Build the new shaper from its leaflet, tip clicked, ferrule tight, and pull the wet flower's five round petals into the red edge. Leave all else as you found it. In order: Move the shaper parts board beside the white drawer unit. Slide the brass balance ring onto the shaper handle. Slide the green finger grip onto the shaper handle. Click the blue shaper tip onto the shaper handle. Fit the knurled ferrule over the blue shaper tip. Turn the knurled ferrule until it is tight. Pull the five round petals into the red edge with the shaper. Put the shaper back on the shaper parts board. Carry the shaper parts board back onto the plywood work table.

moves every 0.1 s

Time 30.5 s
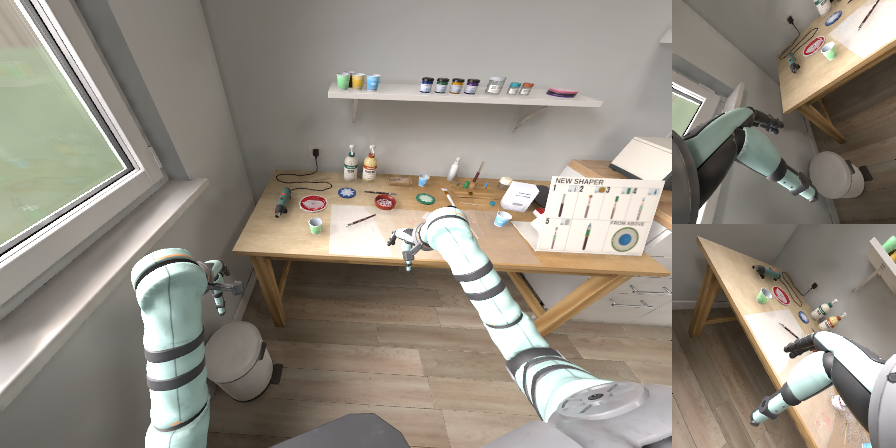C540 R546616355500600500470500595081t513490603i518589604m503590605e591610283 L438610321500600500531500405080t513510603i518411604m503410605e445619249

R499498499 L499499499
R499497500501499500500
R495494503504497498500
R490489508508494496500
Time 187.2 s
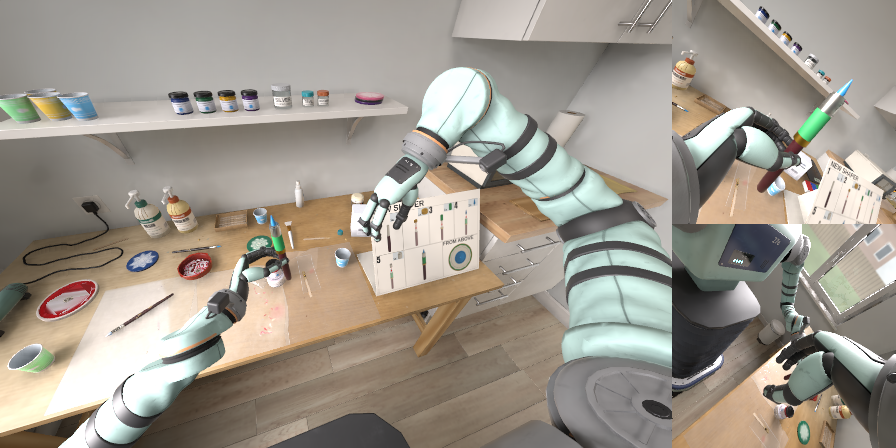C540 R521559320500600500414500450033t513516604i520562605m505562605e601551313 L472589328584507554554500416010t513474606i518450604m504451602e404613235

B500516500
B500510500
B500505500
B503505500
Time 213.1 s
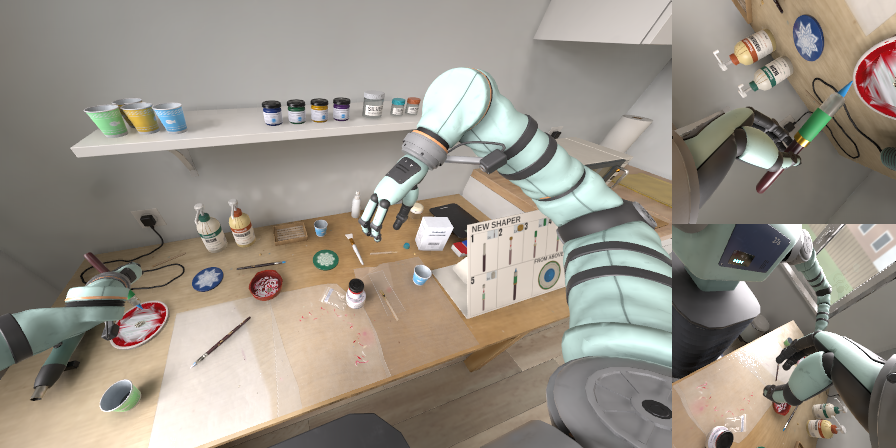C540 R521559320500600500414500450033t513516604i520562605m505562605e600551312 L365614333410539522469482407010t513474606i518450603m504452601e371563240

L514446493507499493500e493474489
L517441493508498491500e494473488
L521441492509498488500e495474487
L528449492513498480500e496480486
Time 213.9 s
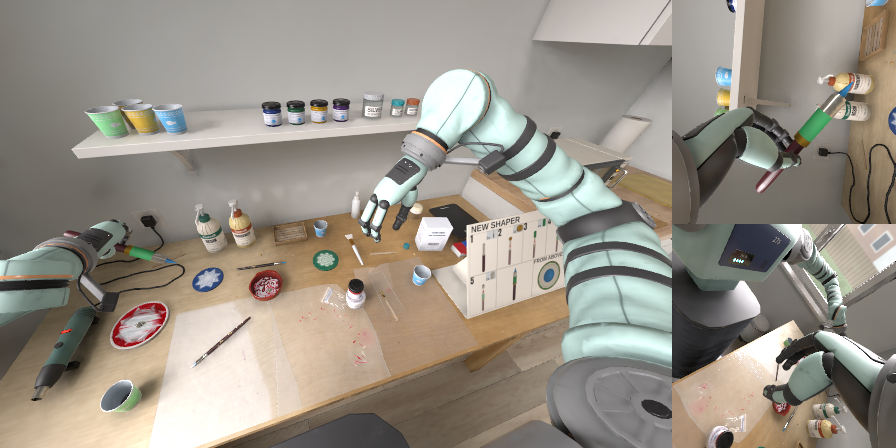C540 R521560320500600500414500450033t513516604i520562605m505562605e599551313 L392582329449575543483540410010t513474606i518450603m504452601e367549229

L545496497518499460500
L545498497515500459500
L546499497514501458500e502528500
L547500497511502457500e504533502
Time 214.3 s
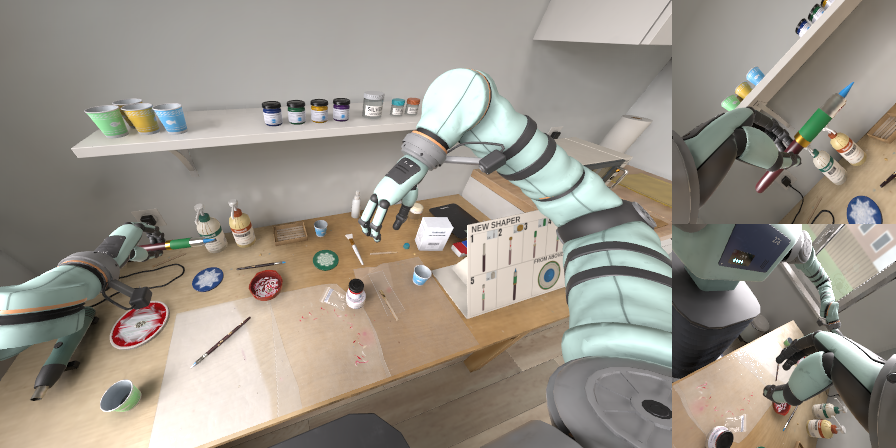C540 R521560320500600500414500450033t513516604i520562605m505562605e599551313 L414582328499580560516560421010t513474606i518450603m504452601e367559228

L548500498509503457500e507538505
L550501498507504458500
L553502497506505458500
L556504497504506458500
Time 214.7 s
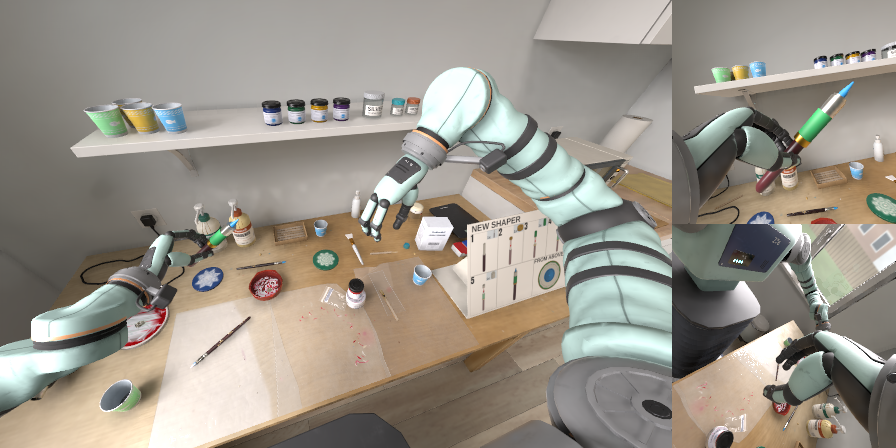C540 R521559320500600500414500450033t513516604i520562605m505562605e599551313 L438582328549557566547546425010t513474606i518450603m504452601e373579231

L557505497502507460500e537562510
L557505497501507463500e541555509
L554505497500508467500
L547505497500507473500
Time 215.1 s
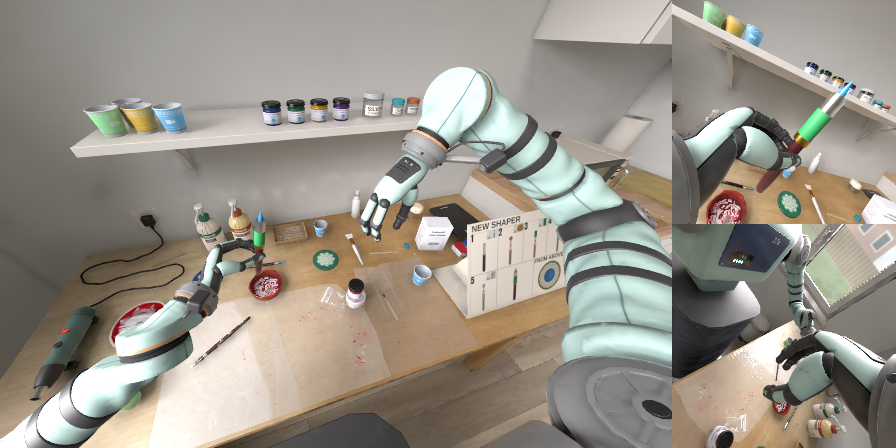C540 R521559320500600500414500450033t513516604i520562605m505562605e599551313 L461584327576526560556520420010t513474606i518450603m504452601e390604235

L538505497500506479500
L525508498500504486500
L513511498500502492500
L506511498500501496500
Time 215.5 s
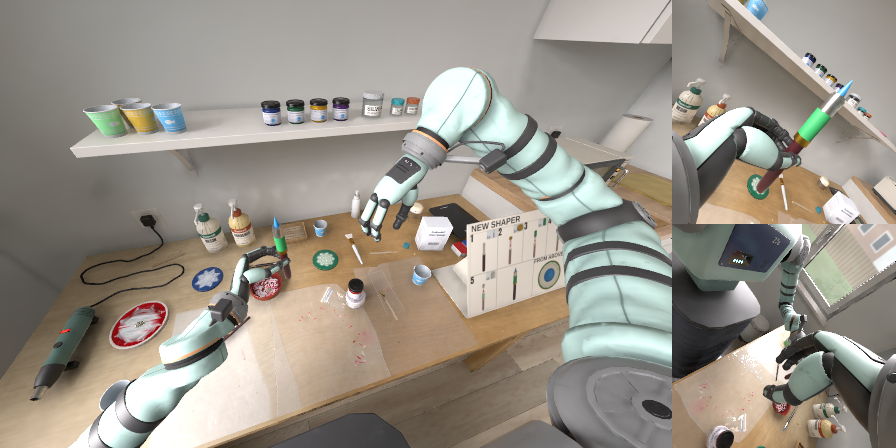C540 R521559320500600500414500450033t513516604i520562605m505562605e599551313 L473588327584507555554507416010t513474606i518450603m504452601e403615233

L502510498500501498500
L500505499
L499501499
hold
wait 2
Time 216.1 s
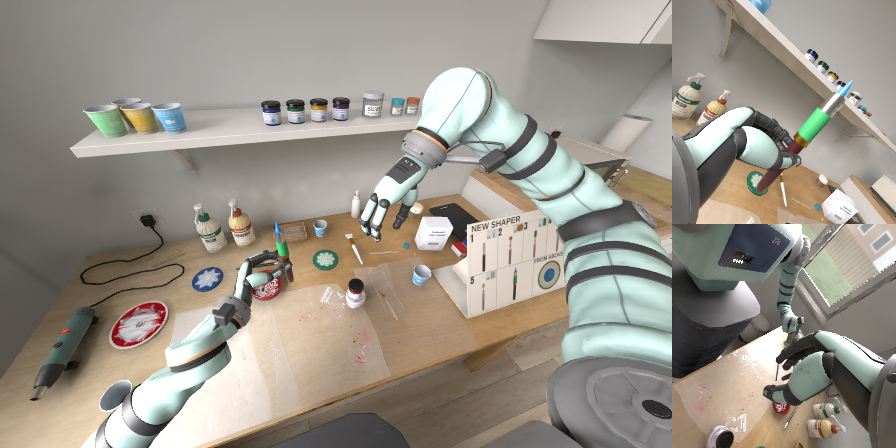C540 R521559320500600500414500450033t513516604i520562605m505562605e599551313 L474590327584506554554506416010t513474606i518451603m504452601e405616231

hold
hold
L499498499
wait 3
B496495500
B490485500
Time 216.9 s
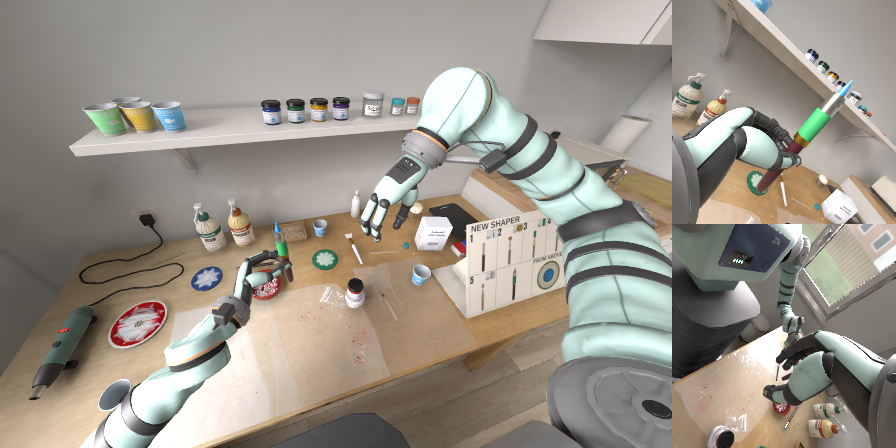C540 R521560320500600500414500450033t513516604i520562605m505562605e600551312 L474590327584506554554506416010t513474606i518451603m504452601e406616231

B483475500
B476466499
B470459499
B466453499
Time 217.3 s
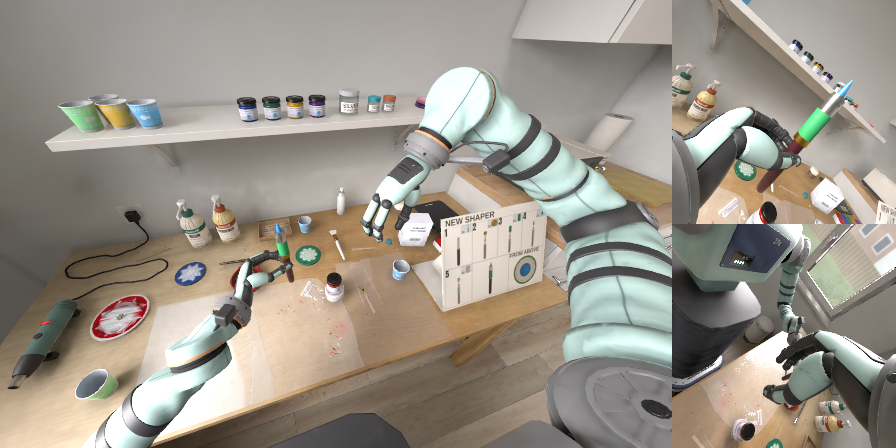C540 R522559319500600500414500450033t513516604i520562605m505562605e597551313 L474590326584506554554507416010t513474606i518451603m504452601e403616232

B464450499
B464449499
B465450499
B467454499
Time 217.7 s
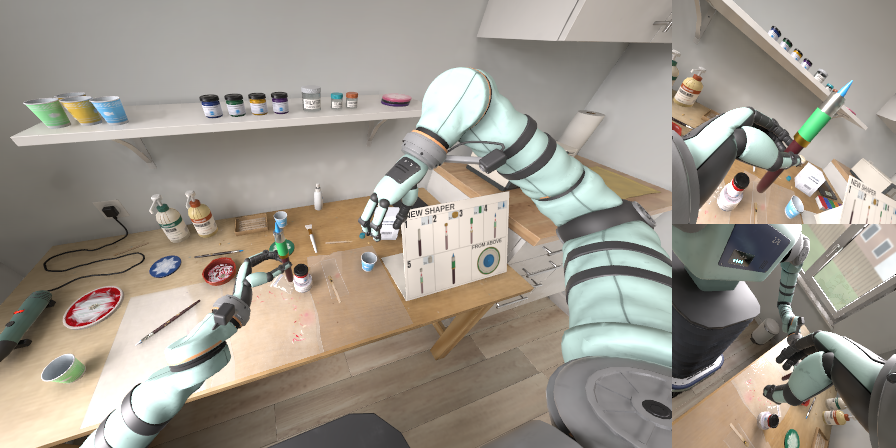C540 R521559320500600500414500450033t513516604i520562605m505562605e599551313 L473590327584506554554507416010t513474606i518451603m504452601e404616231

B471459499
B476466499
B482476500
B490486500
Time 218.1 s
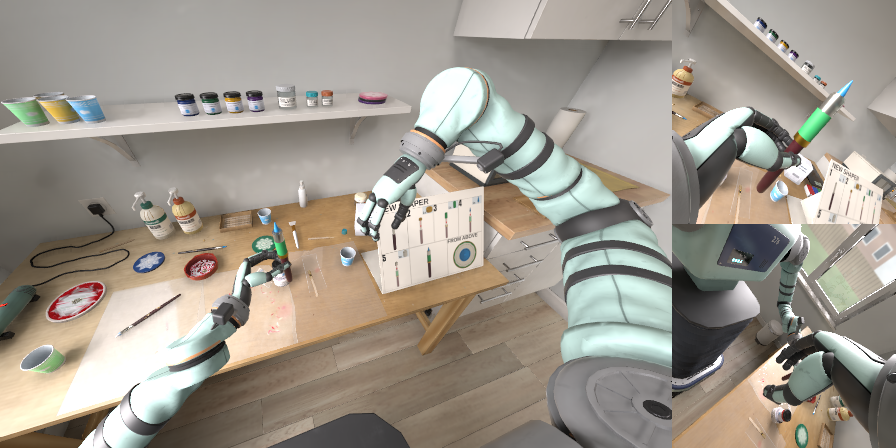C540 R520560320499600500414500450033t513516604i520562605m505562605e596551314 L472590327584506554554507416010t513474606i518451603m504452601e402616231

hold
B500496500
B500491500
B500485500
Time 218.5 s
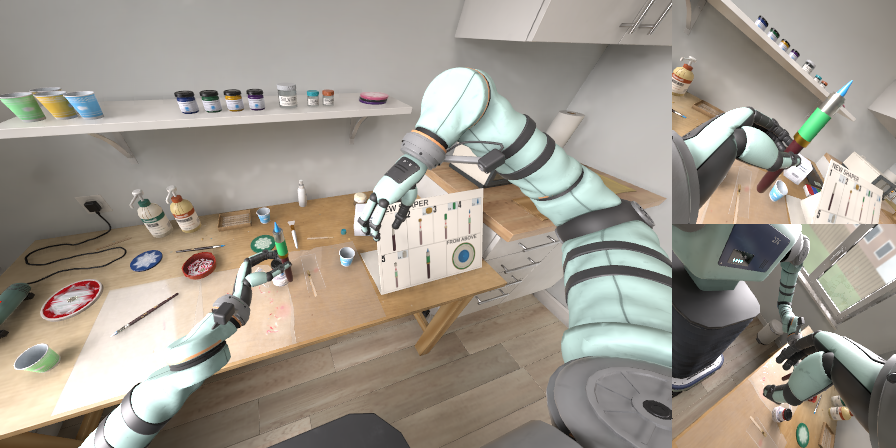C540 R522559320501600500414501450033t513516604i520562605m505562605e601551313 L474590327584505554554506416010t513474606i518451603m504452601e406616231

B500480500
B500474500
B500468500
B500463500
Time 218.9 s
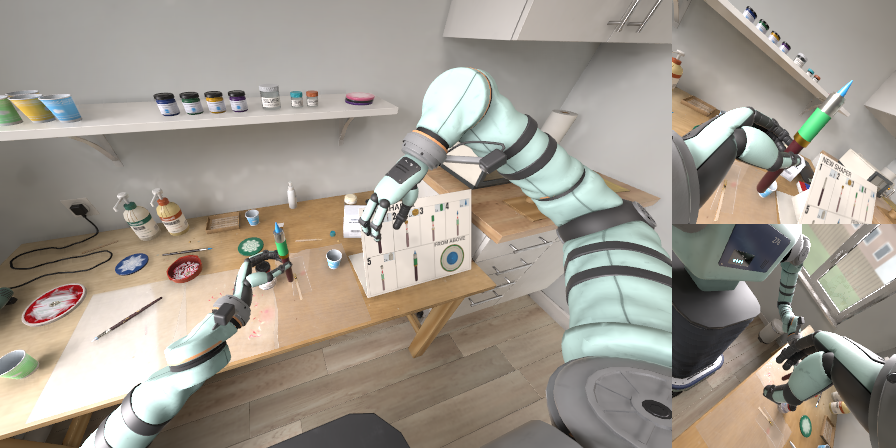C540 R521559320500600500414500450033t513516604i520562605m505562605e597551312 L473590327584506554554507416010t513474606i518451603m504452601e403616231

B500459500
B500455500
B500450500
B500446500
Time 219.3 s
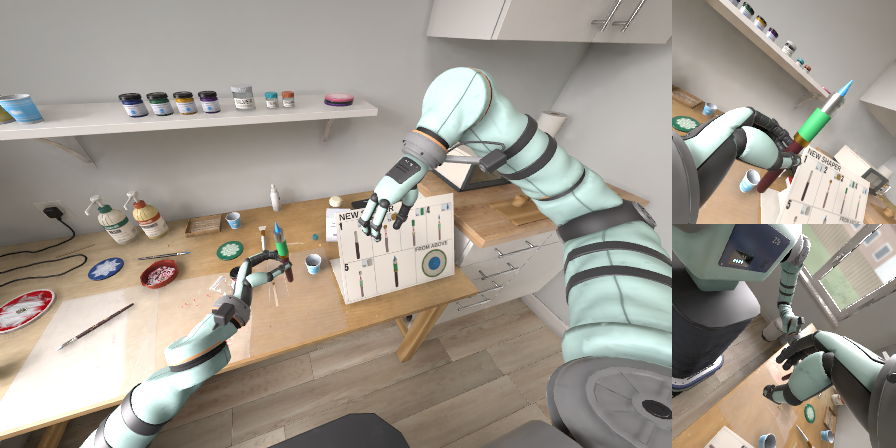C540 R521559320500600500414500450033t513516604i520562605m505562605e597551312 L474590327584506554554506416010t513474606i518451603m504452601e403616230

B500442500
B500439500
B500436500
B500433500
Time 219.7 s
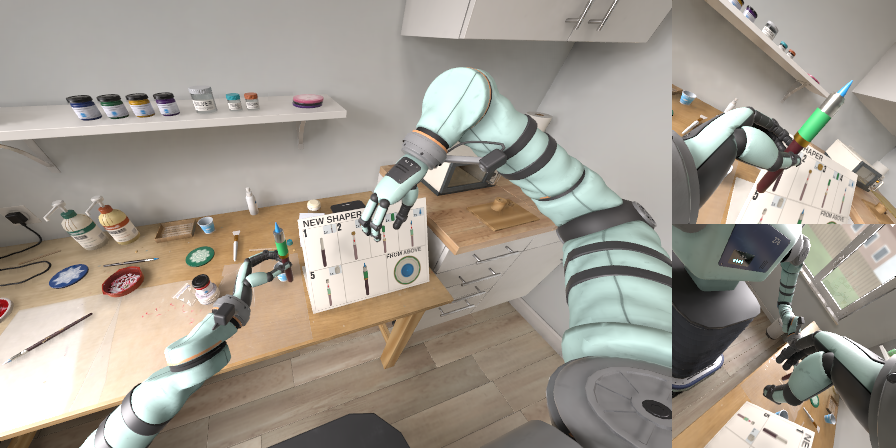C540 R521559320500600500414500450033t513516604i520562605m505562605e599551313 L473590327584506554554506416010t513474606i518451603m504452601e405616231

B500431500
B500429501
B500428501
B500427500
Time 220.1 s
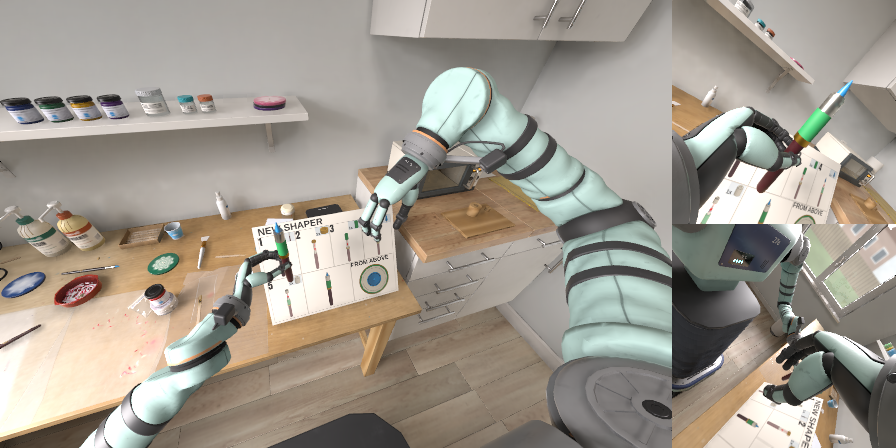C540 R521559320500600500414500450033t513516604i520562605m505562605e599551313 L473590327584506554554506416010t513474606i518451603m504452601e405616231

B500426500
B500427500
B500428500
B500428500
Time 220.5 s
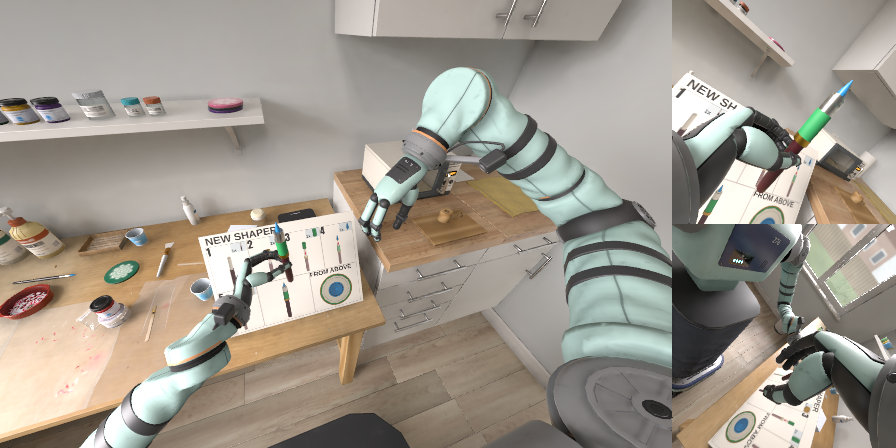C540 R521560320500600500414500450033t513516604i520562605m505562605e595551311 L473590327584506554554506416010t513474606i518451603m504452601e401616230

B500429500
B500431500
B500433500
B500435500
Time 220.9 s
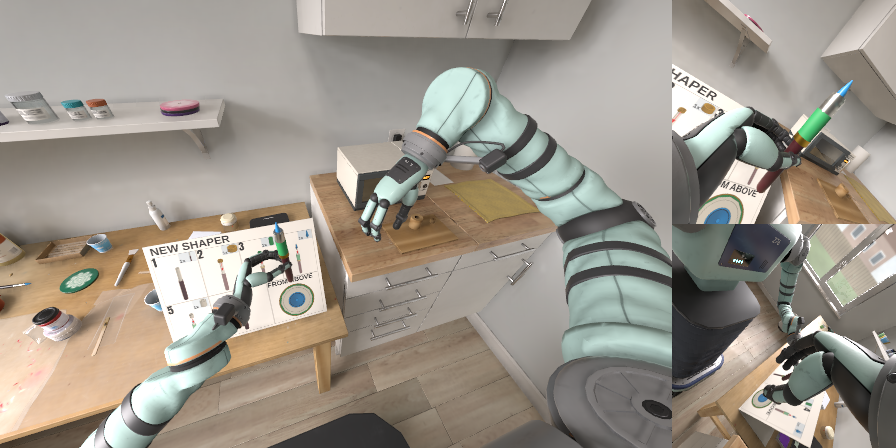C540 R521560320500600500414500450033t513516604i520562605m505562605e599551313 L473590327584506554554507416010t513474606i518451603m504452601e404616231

B499438500
B499442500
B500446500
B500450500
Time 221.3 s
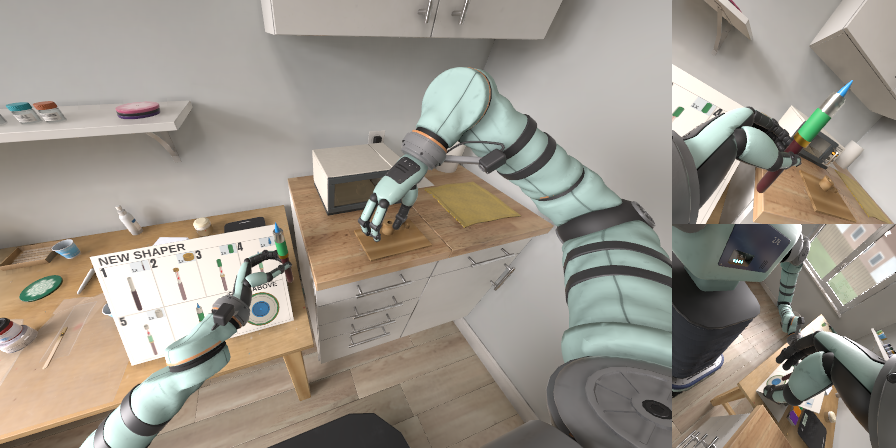C540 R521559320500600500414500450033t513516604i520562605m505562605e595551312 L473590327584506554554507416010t513474606i518451603m504452601e401616230

B500454500
B500458500
B500463500
B500468500
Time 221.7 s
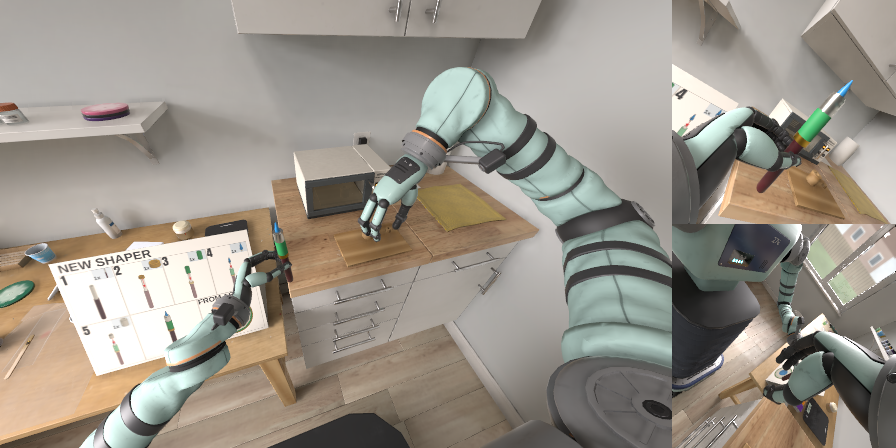C540 R521560320500600500414500450033t513516604i520562605m505562605e598551312 L473590327584506554554506416010t513474606i518451603m504452601e404616231

B500473500
B500479501
B500485500
B500490500
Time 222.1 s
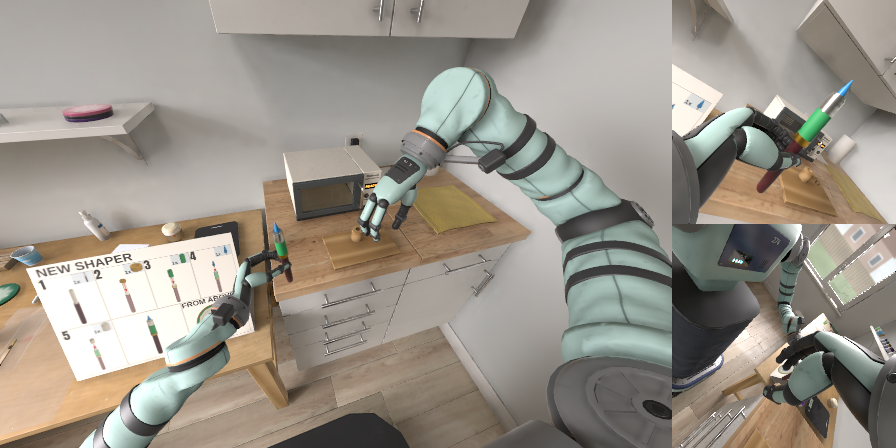C540 R521560320500600500414500450033t513516604i520562605m505562605e597551312 L473590327584506554554507416010t513474606i518451603m504452601e403616230

B500495500
B503495500
B509488500
B515478500
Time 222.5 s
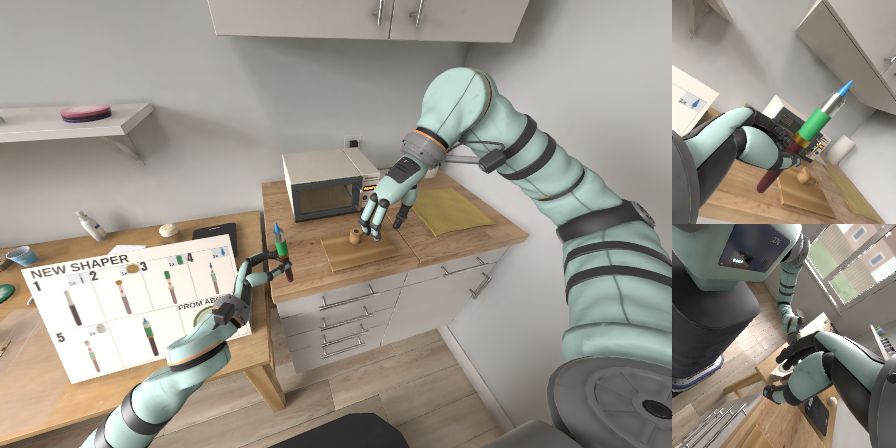C540 R521559320500600501414501450033t513516604i520562605m505562605e600551315 L474590327584505554554507416010t513474606i518451603m504452601e406616233

B521468500
B527460500
B531453500
B534449500
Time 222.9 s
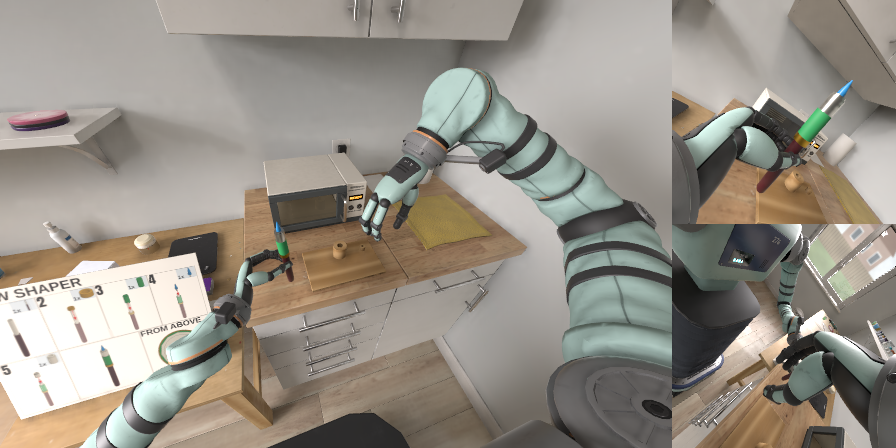C540 R521560320500600500414500450033t513516604i520562605m505562605e597551310 L474590327584506554554506416010t513474606i518451603m504452601e403616229

B535448500
B534448500
B533450500
B530455500
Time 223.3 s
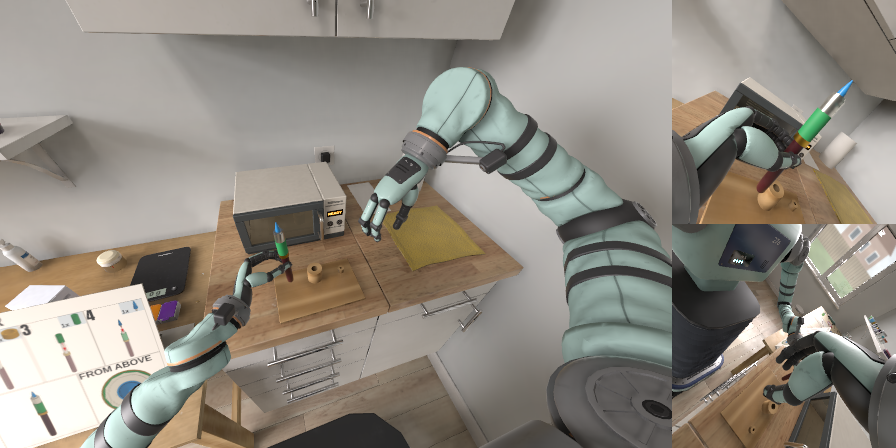C540 R521560320500600500414500450033t513516604i520562605m505562605e597551310 L473590326584506554554506416010t513474606i518451603m504452601e403616228

B525462500
B520470500
B514480500
B506490500
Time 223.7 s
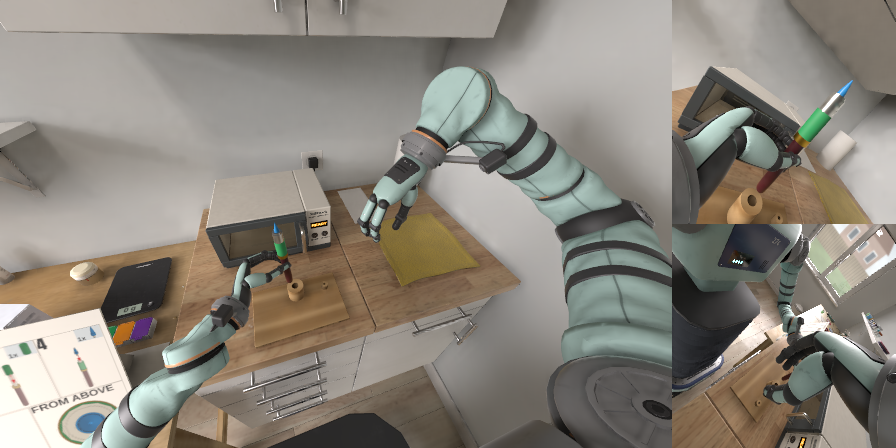C540 R520560319500600500414500450033t513516604i520562605m505562605e597551311 L473590326584506554554506416010t513474606i518451603m504452601e403616228

hold
hold
hold
hold
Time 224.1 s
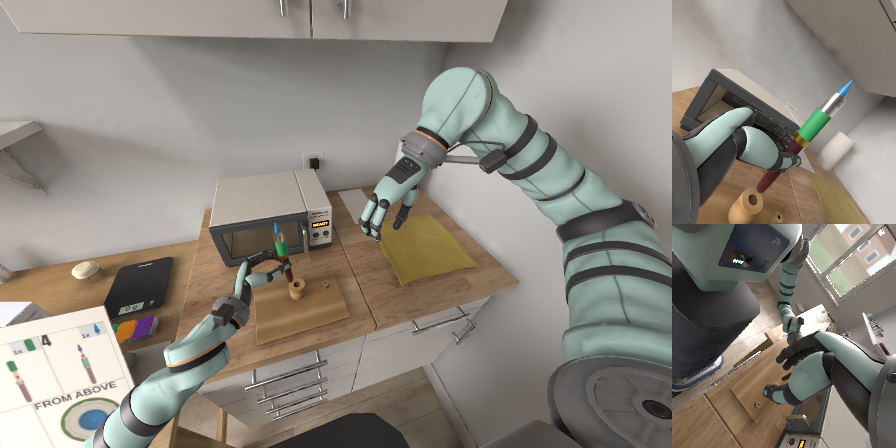C540 R521559320500600501414500450033t513516604i520562605m505562605e600551314 L474590327584505554554507416010t513474606i518451603m504452601e405616232

hold
hold
hold
hold
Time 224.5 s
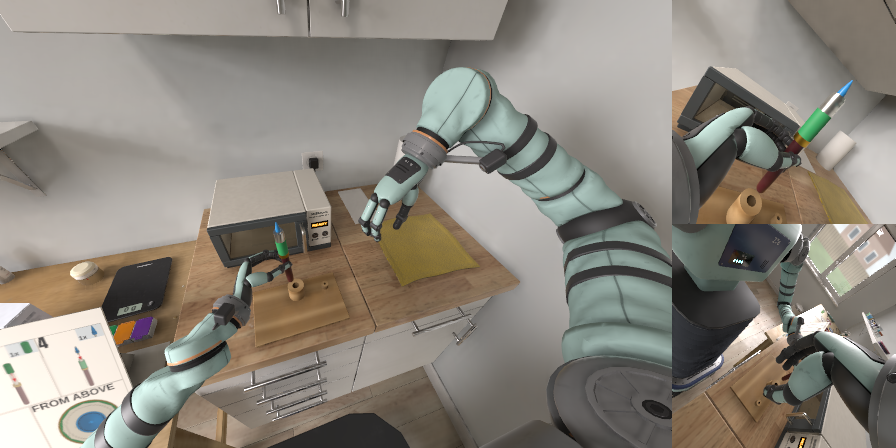C540 R521560320500600500414500450033t513516604i520562605m505562605e599551312 L473590327584506554554506416010t513474606i518451603m504452601e405616231

hold
L501503500
L502508503
L503509503
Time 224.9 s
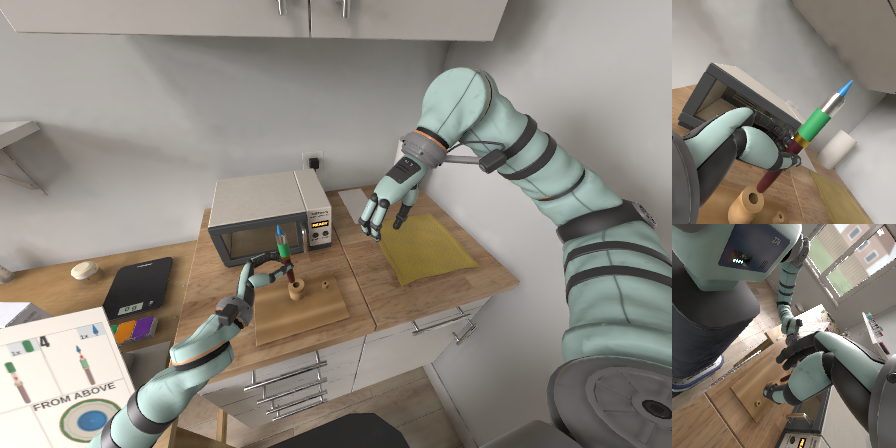C540 R521560320500600500414500450033t513516604i520562605m505562605e599551313 L474593328584506554554507416010t513474606i518451603m504452601e406617231

L503509502
L502507501
L501505501
L500503500500499500500
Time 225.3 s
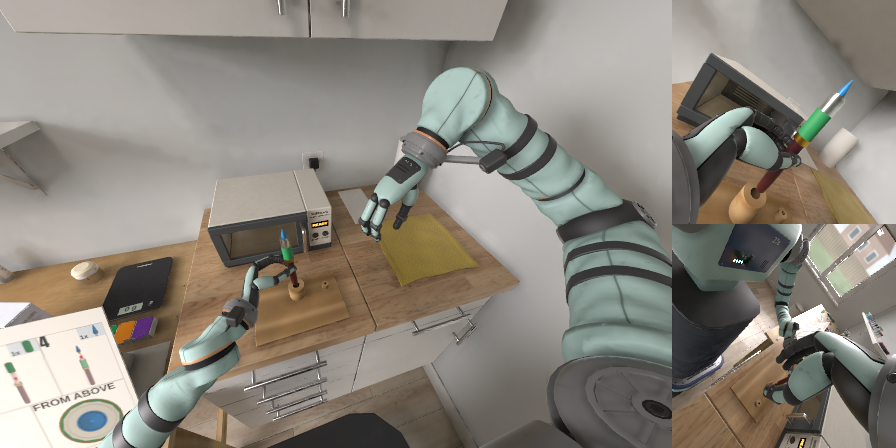C540 R521559320500600500414500450033t513516604i520562605m505562605e599551313 L475596329584506554554507416010t513474606i518451603m504452601e408618230

hold
hold
hold
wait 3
L501500502499500501500
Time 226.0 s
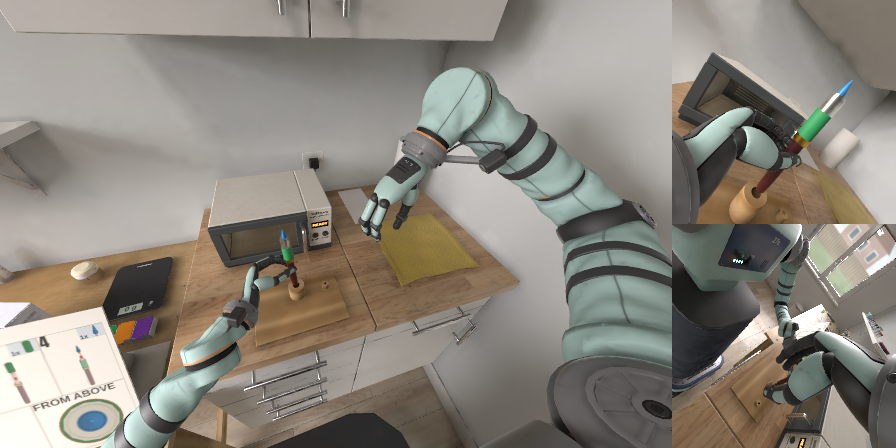C540 R521559320500600500414500450033t513516604i520562605m505562605e599551313 L475597329584506555554506416010t513474606i518451603m504452601e409619230

L502501505
L501503505499500501500
L500504502499500501500
L500502500
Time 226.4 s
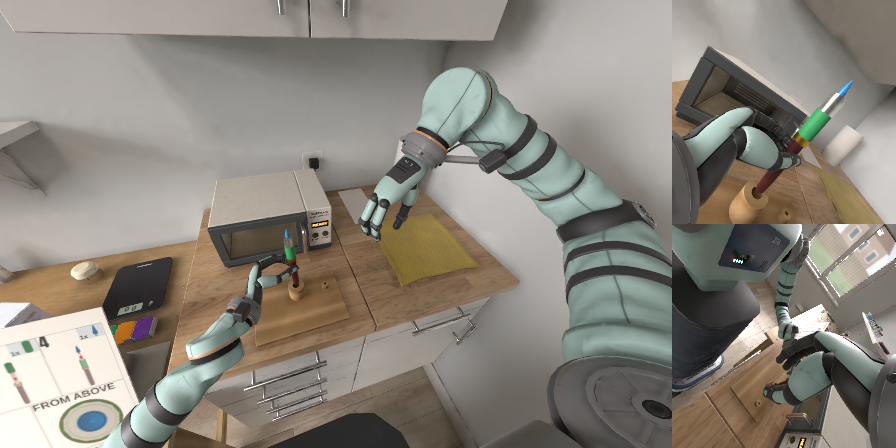C540 R521560320500600500414500450033t513516604i520562605m505562605e599551313 L476598331584508554554506416010t513474606i518451603m504452601e409618231

L500500499
hold
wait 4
L499499498
L499499497
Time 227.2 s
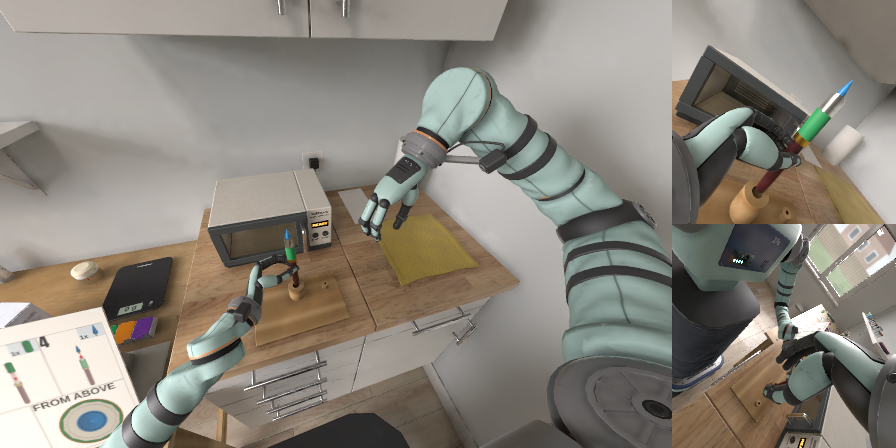C540 R521559320500600500414500450033t513516604i520562605m505562605e599551313 L476599331583508554554506416010t513474606i518451603m504452601e410618231

L499499497
L499500498
hold
L500501499
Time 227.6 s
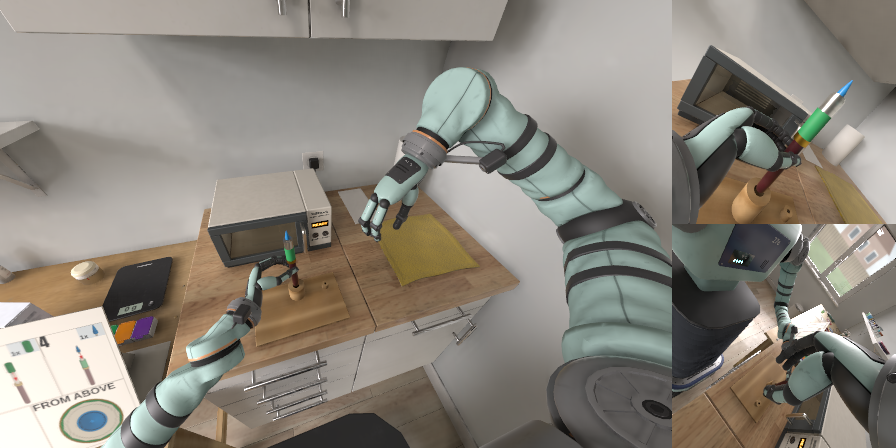C540 R521559320500600500414500450033t513516604i520562605m505562605e599551313 L475599331583508554554506416010t513474606i518451603m504452601e409619231

L500501498
L499501498
L499501499
L500502499
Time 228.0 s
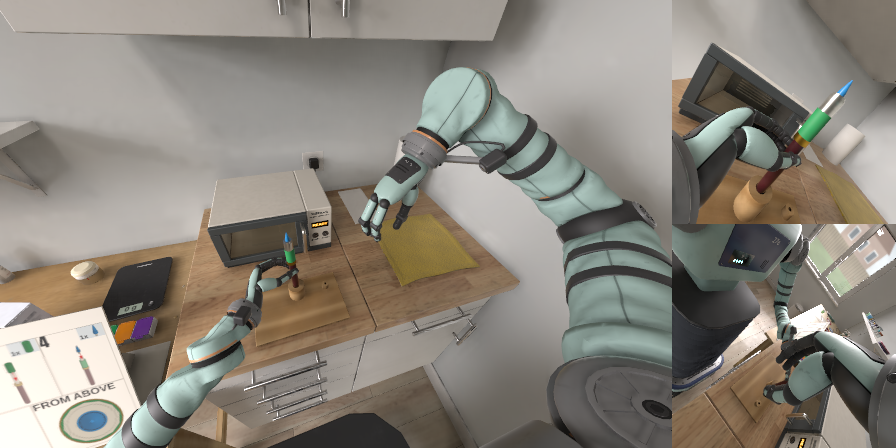C540 R521559320500600500414500450033t513516604i520562605m505562605e599551313 L475601331583508554554506416010t513474606i518451603m504452601e410619230

L500501499
L500500499
hold
L499499498
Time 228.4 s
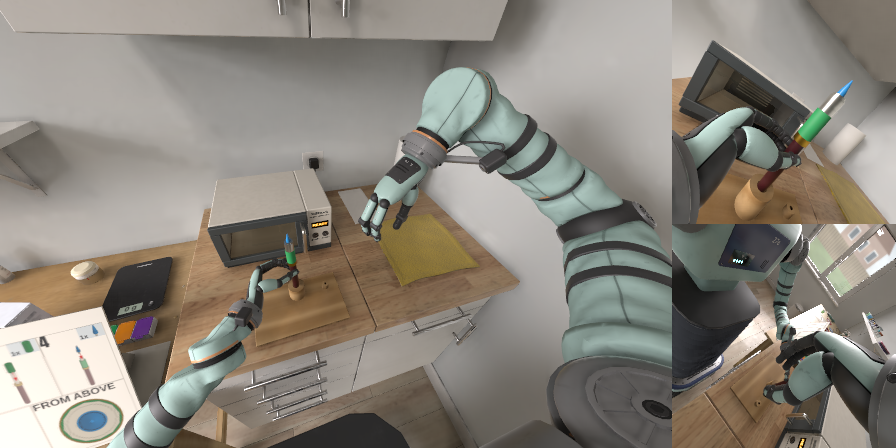C540 R521559320500600500414500450033t513516604i520562605m505562605e599551313 L476601331583508554554506416010t513474606i518451603m504452601e410619230

hold
hold
L500498499
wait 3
L500499499499500500500
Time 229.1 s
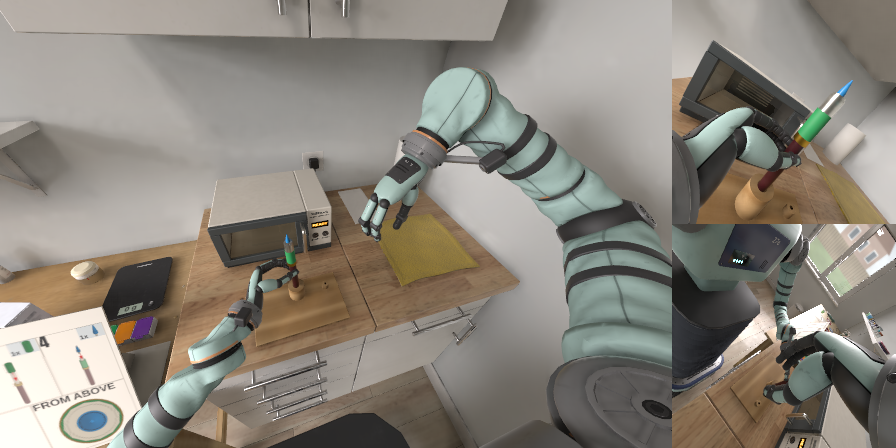C540 R521560320500600500414500450033t513516604i520562605m505562605e599551313 L476601331583508554554506416010t513474606i518451603m504452601e410619230

L500499500498500500500
L500500500498500500500
L500502499498500500500
L500504499e497498501
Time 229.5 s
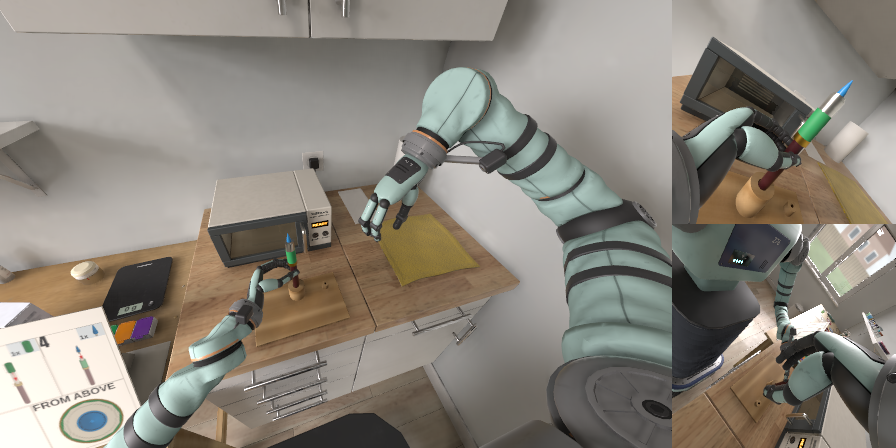C540 R521560320500600500414500450033t513516604i520562605m505562605e599551313 L476602331583510554554503416010t513474606i518451603m504452601e410619230

L500506499
L499507499
L499507499
L500507498
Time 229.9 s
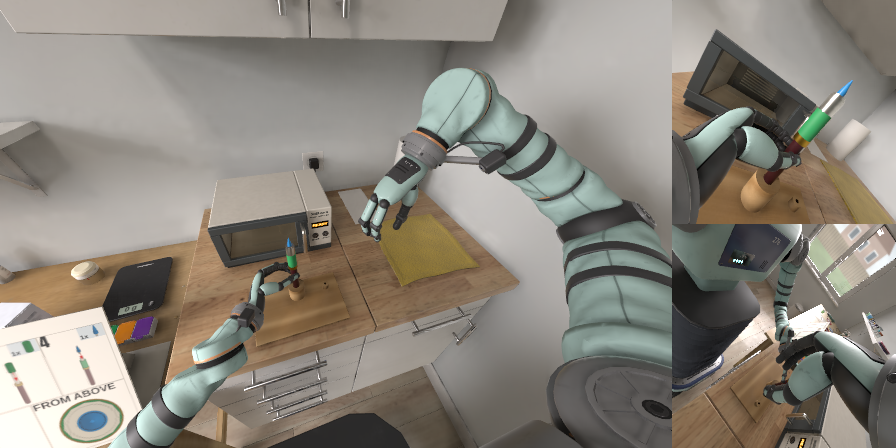C540 R521560320500600500414500450033t513516604i520562605m505562605e599551313 L476606331583510554554503416010t513474606i518451603m504452601e410619230

L500507498
L500505499
L500503499
L499502499
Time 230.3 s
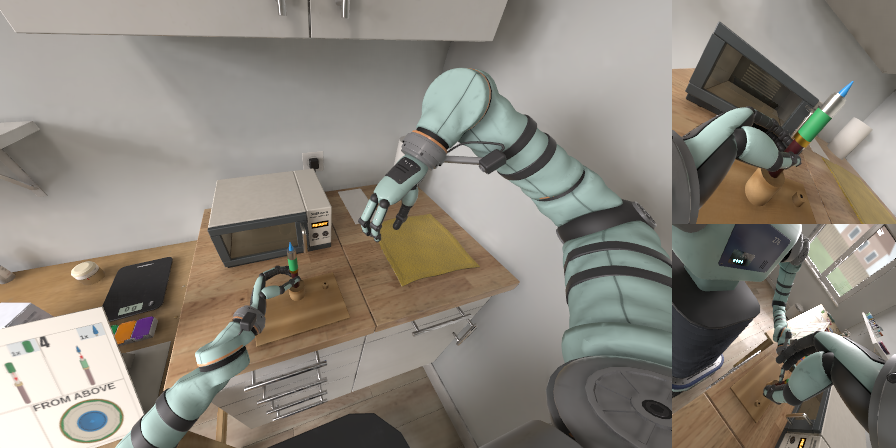C540 R521560320500600500414500450033t513516604i520562605m505562605e599551313 L476609331583510554554503416010t513474606i518451603m504452601e412620228

hold
L500499499
hold
hold
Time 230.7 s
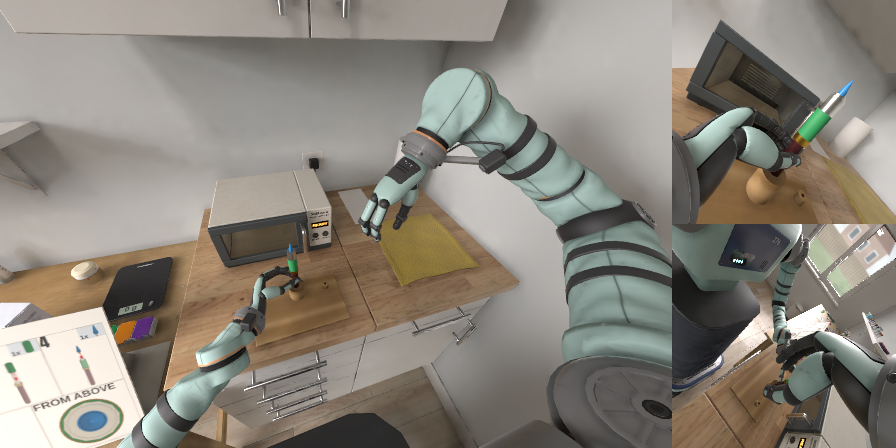C540 R521560320500600500414500450033t513516604i520562605m505562605e599551313 L476609331583510554554503416010t513474606i518451603m504452601e412620228

hold
Lt500490497i500504498m500504498
Lt501500500i500501500m500501500
Lt500501500i500499500m500499500
Lt500501500i500498500m500498500
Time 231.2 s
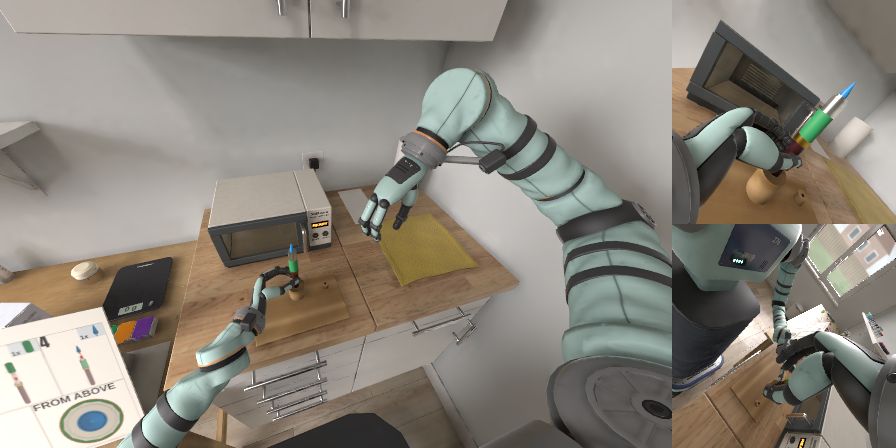C540 R521560320500600500414500450033t513516604i520562605m505562605e599551313 L476609331583510554554503416013t513476606i518450604m504451602e412620228

Lt500501499i500497500m500497500
Lt500502499i500497500m500497500
Lt500509498i500490501m500490502
Lt500513499i500484502m500483503
